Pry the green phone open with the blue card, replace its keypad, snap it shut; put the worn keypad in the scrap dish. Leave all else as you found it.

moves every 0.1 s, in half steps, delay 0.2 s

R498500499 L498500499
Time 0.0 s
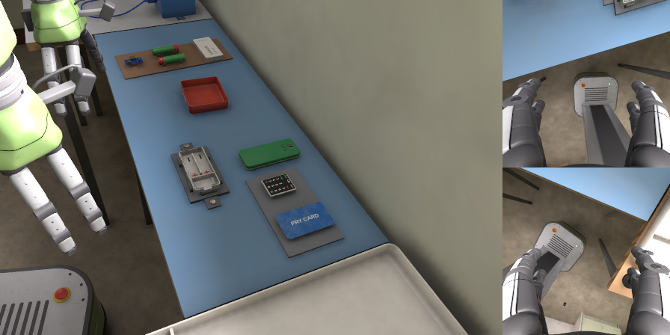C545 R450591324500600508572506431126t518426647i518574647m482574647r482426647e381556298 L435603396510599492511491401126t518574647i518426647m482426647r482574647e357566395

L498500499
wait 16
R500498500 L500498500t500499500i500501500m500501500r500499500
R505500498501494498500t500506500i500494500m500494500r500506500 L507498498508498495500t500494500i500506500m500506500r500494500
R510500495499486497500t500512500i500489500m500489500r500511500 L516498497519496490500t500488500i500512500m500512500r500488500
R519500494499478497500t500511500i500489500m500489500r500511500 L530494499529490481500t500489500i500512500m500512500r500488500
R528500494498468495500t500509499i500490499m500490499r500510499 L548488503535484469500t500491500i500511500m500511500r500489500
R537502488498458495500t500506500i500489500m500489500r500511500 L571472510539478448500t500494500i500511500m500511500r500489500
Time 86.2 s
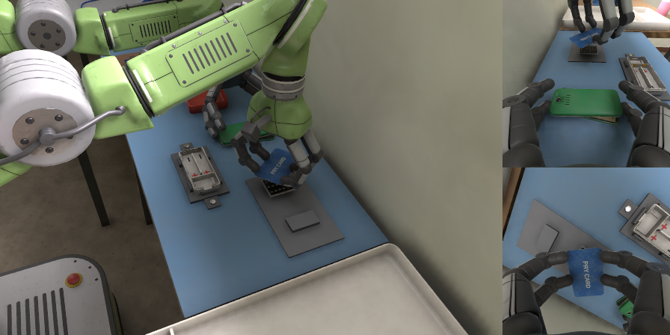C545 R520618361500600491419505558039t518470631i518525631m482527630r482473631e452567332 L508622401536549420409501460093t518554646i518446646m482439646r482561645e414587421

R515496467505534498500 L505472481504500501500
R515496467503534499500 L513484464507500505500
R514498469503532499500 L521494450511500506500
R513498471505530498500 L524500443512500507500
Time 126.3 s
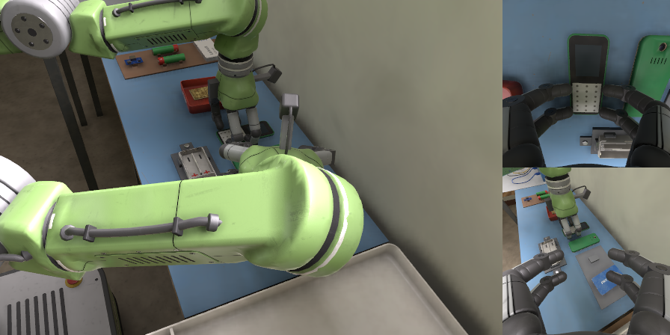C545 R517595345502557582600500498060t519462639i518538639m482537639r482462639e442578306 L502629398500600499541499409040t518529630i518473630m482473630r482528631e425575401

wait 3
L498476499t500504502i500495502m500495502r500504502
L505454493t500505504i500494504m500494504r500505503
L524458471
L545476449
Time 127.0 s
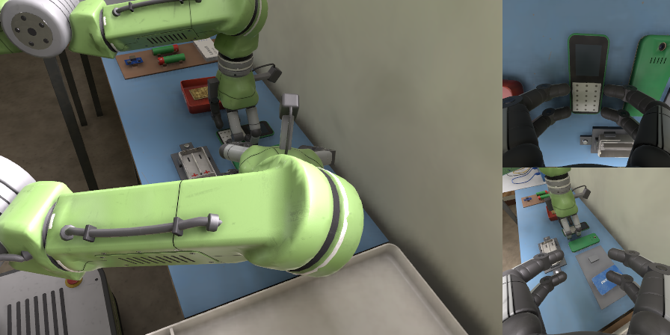C545 R517595345502557582600500498060t519462639i518538639m482537639r482462639e442578306 L502626398500600499541499409046t518531631i518469631m482469631r482531632e425572400

L551490440502502501500
L546496447
L535498458501500498500
L523496472
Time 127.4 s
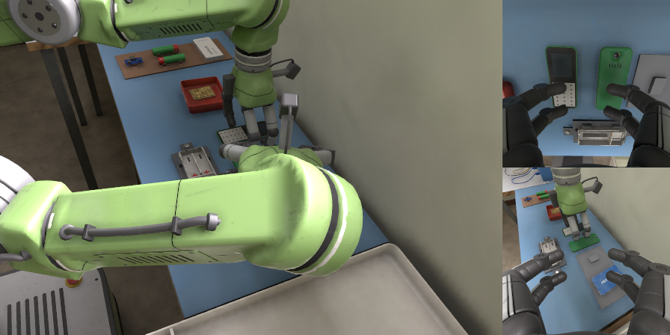C545 R517595345502557582600500498060t519462639i518538639m482537639r482462639e442578306 L512622386499600500540500408052t518534634i518466634m482466634r482534634e436564394

L509498486
L501498496
L497498501501500498500
L497498501
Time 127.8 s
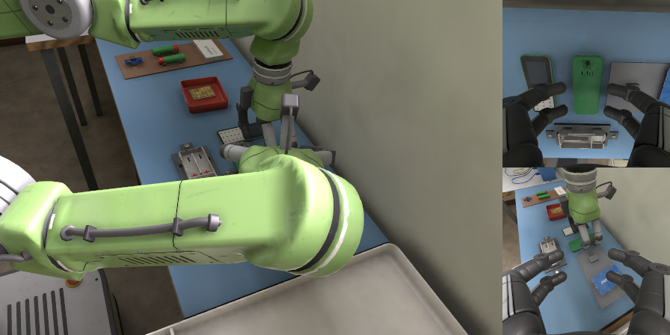C545 R517595345502557582600500498060t519462639i518538639m482537639r482462639e442578306 L516622382499600500540500409052t518534634i518466634m482466634r482534634e439562392

hold
L497502501
L497518501
L497532501
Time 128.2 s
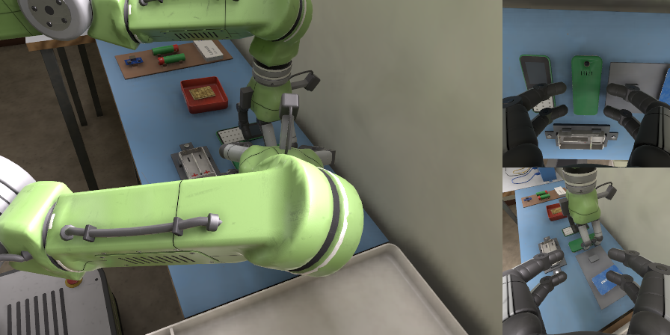C545 R517595345502557582600500498060t519462639i518538639m482537639r482462639e442578306 L516622382500600500540500409052t518534634i518466634m482466634r482534634e439562392

L496534500
L497526501
L497514501
hold
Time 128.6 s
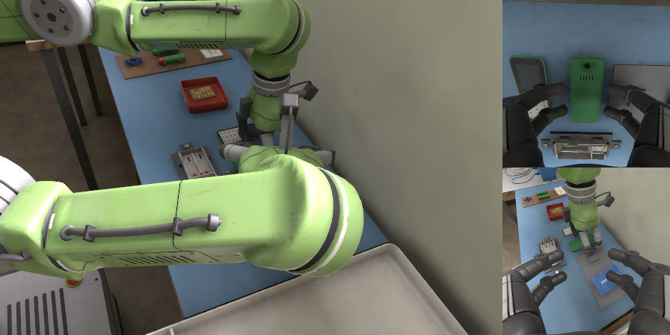C545 R517595345502557582600500498060t519462639i518538639m482537639r482462639e442578306 L516629382500600500540500409052t518534634i518466634m482466634r482534634e439566392

hold
Lt500501501r500501501
Lt500498498i500502497m500502497r500498498
Lt500495497i500505496m500505496r500496497
Lt500496497r500496497
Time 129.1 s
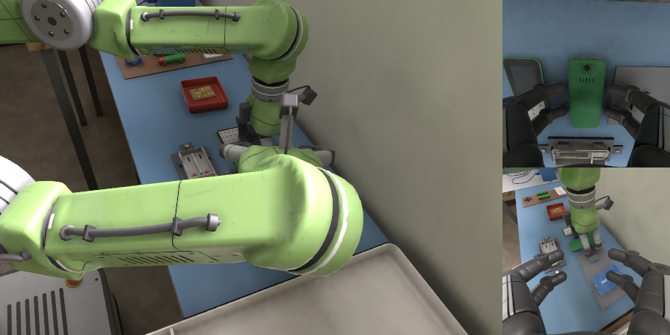C545 R517595345502557582600500498060t519462639i518538639m482537639r482462639e442578306 L516629382500600500540500408051t518533633i518466633m482466634r482533633e439566392

Li500504499m500504499r500496499
Lt500503502i500501500m500501500r500495500
Lt500502502i500503499m500503499r500497499
Lt500499501i500506498m500506498r500494498
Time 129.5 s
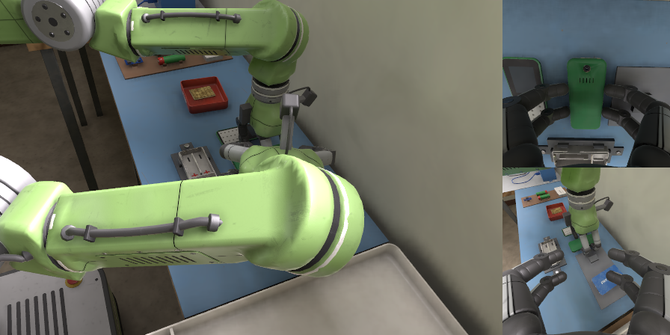C545 R517595345502557582600500498060t519462639i518538639m482537639r482462639e442578306 L516630382500600500540500409046t518532632i518470631m482470631r482529631e439566392

hold
Lt500497498i500505499m500506499r500494498
Lm500505499
hold
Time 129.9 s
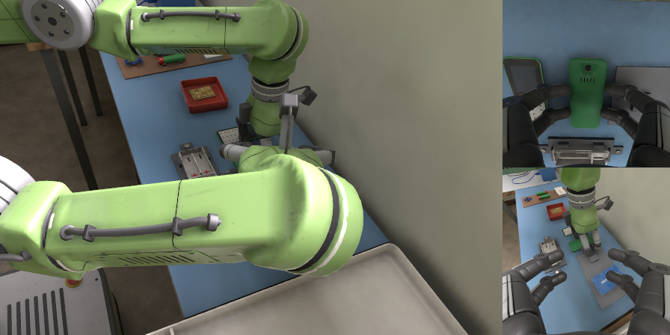C545 R517595345502557582600500498060t519462639i518538639m482537639r482462639e442578306 L516629382500600500540500409042t518530631i518472630m482472630r482528630e439566392

hold
L497486501
L496472505
L492470516i500505498m500505498r500494498
L482478530m500506498r500493498
L474488546
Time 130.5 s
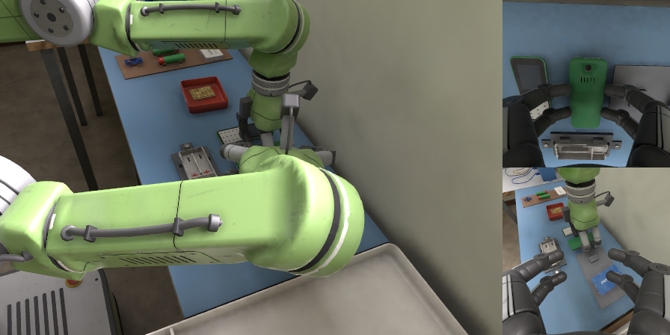C545 R517595345502557582600500498060t519462639i518538639m482537639r482462639e442578306 L516625383500600500540500409042t518530631i518473630m482472630r482529631e438564393

L472494556500502500500
L471500560
L473500554
L477504543
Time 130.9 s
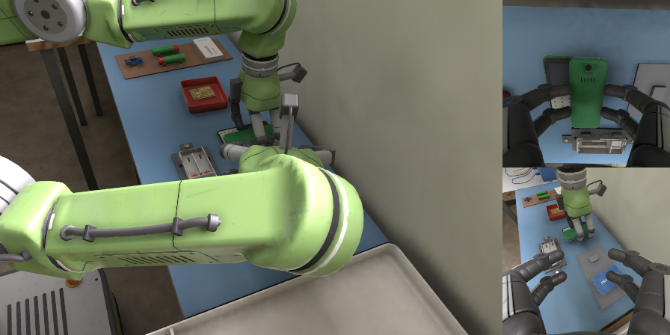C545 R517595345502557582600500498060t519462639i518538639m482537639r482462639e442578306 L511624394501600500540500408042t518530631i518473630m482472630r482529631e433567398

L485508529
L491506514i500505498
Lr500492497
Lt500498500
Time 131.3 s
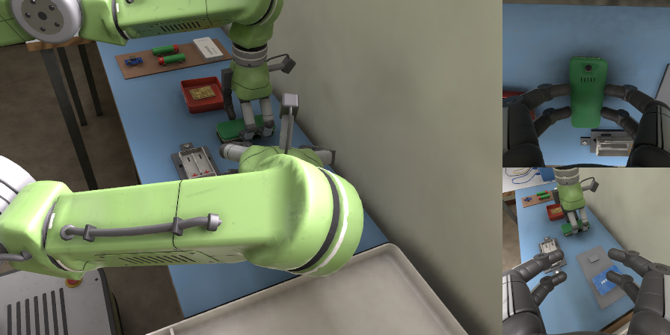C545 R517595345502557582600500498060t519462639i518538639m482537639r482462639e442578306 L507626401500600500540500408042t518530631i518473630m482472630r482529631e430569401

hold
L497500501
L497506501498498499500
L499510504496496499500
L497512503
L497510501
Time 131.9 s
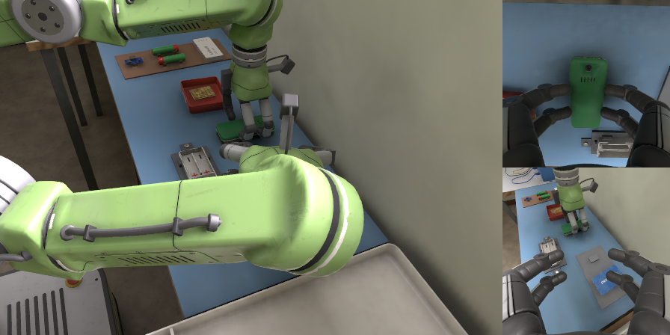C545 R517595345502557582600500498060t519462639i518538639m482537639r482462639e442578306 L507627401500600499541499409041t518530631i518473630m482472630r482529631e430569402

L498508499
L497510501
L497512501r500493497
L497514501
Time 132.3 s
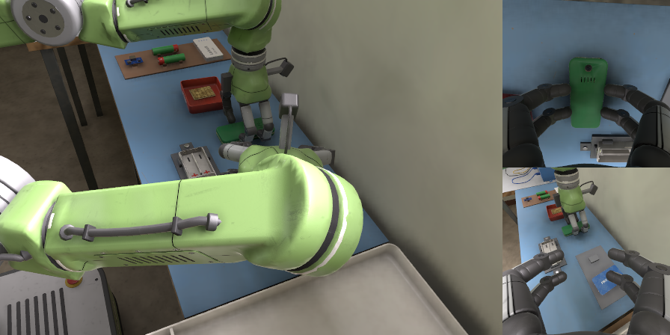C545 R517595345502557582600500498060t519462639i518538639m482537639r482462639e442578306 L508628401501600499541498409042t518530631i518473630m482472630r482529631e430570402

L496516500
L496518500
L496520500
L496522500
L496524500
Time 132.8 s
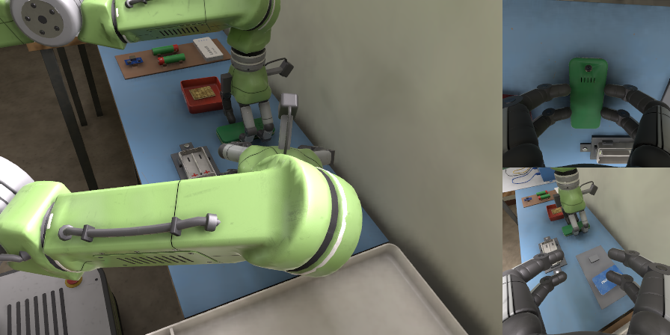C545 R517595345502557582600500498060t519462639i518538639m482537639r482462639e442578306 L508628401502600499541498409042t518530631i518472629m482472629r482529630e430570402

L496524500
Lt500498500i500504500m500505500r500494499
hold
hold
L496526500
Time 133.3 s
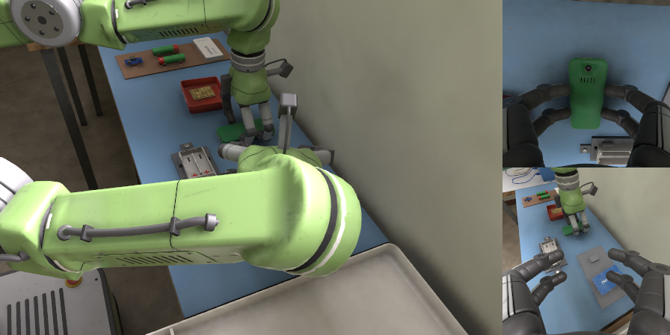C545 R517595345502557582600500498060t519462639i518538639m482537639r482462639e442578306 L508629401502600499541498409042t518530630i518472629m482472629r482529629e430571402

L496528500e502518501
Re500502500 L496530500e502526501
L496534500e502524501
Le500516500
hold
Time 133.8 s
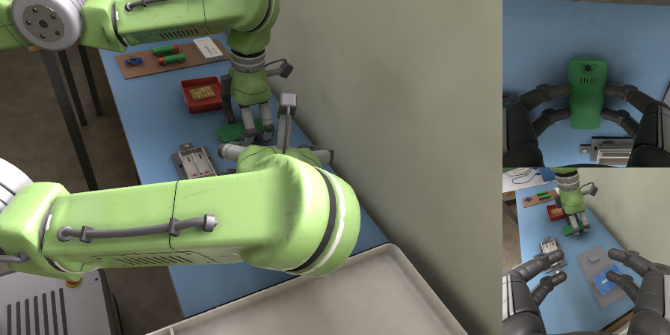C545 R516595345502557582600499498060t519462639i518538639m482537639r482462639e442578306 L508629401502600499541498409042t518530630i518472628m482471628r482529629e430572402

hold
L496524500
L496516500
L496506500
L496500500
L496500500
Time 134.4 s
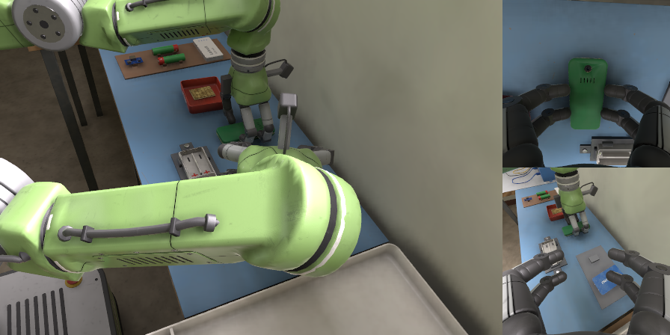C545 R517595345502557582600500498060t519462639i518538639m482537639r482462639e442579306 L508629401502600499541498409042t518530630i518472629m482471629r482529629e430572402

L496500500
hold
hold
L498488499
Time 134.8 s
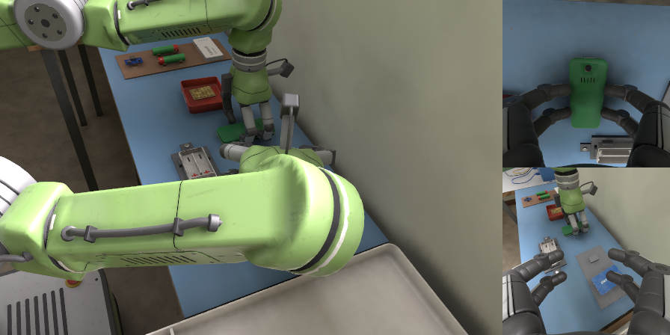C545 R517595345502557582600500498060t519462639i518538639m482537639r482462639e442578306 L508628401501600499541499409042t518530631i518473630m482472630r482529630e430571402

L500478496
L510476480i500504499
L520486465i500505498m500506498r500493498
L530492454t500498499
L533496446
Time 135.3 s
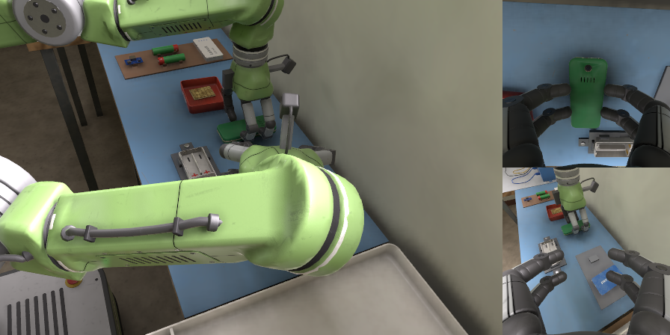C545 R517595345502557582600500498060t519462639i518538639m482537639r482462639e442578306 L509625398501600499541498409042t518530631i518473630m482472630r482529630e433568400

L529498451
L523502462
L514506475
L504512489
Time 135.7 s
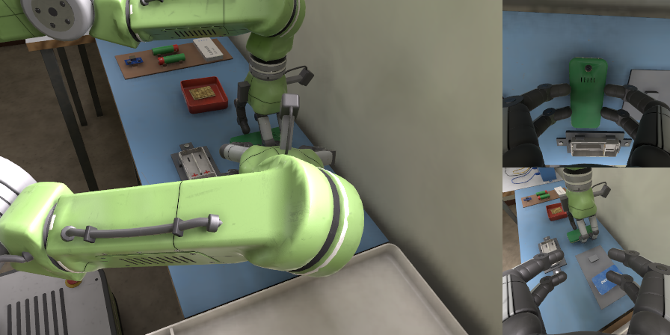C545 R517595345502557582600500498060t519462639i518538639m482537639r482462639e442578306 L517625387500600499541499409042t518530631i518473630m482472630r482529631e440563395

L501514496
R497498501 L498514499
L497508501
hold
